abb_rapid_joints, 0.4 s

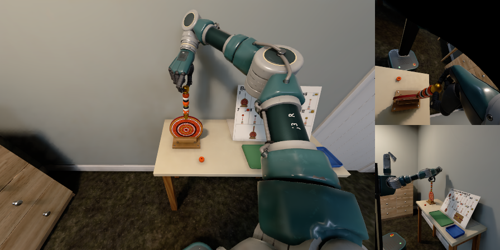R joints -65 144 74 49 143 -114 -104, 561 -228 314, 0 0 -100, -61 80 0, 12, tips 18 28 106, 17 65 108, 6 46 63, -10 43 56, -22 41 51. Torso joints 526. Base. Head -25 42. Camera 129 -38 554, 67 -31 -67, -42 -91 0
MoveAbsJ [-65.4,144.5,73.5,48.9,142.8,-114.1,-103.5], vmax, fine, tool0;
g_MoveTo 11.8;
Set_thumb [18.4,28.5,106.1];
Set_index [17.4,65.0,108.0];
Set_middle [6.3,45.5,62.9];
Set_ring [-9.7,42.5,56.0];
Set_little [-21.9,41.1,50.7];
Set_torso [526.0];
Set_base [0.0,0.0,0.0];
Set_head [-25.0,42.0];

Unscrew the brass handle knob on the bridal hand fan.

MoveAbsJ [-65.4,144.2,73.7,49.4,143.0,-113.9,-103.4], vmax, fine, tool0;
g_MoveTo 0.0;
Set_thumb [17.4,34.1,103.8];
Set_index [18.6,56.4,104.5];
Set_middle [6.3,45.2,63.2];
Set_ring [-9.8,42.7,55.9];
Set_little [-21.2,40.3,51.2];
Set_base [-0.1,0.0,0.0];
Set_head [-24.9,42.0];
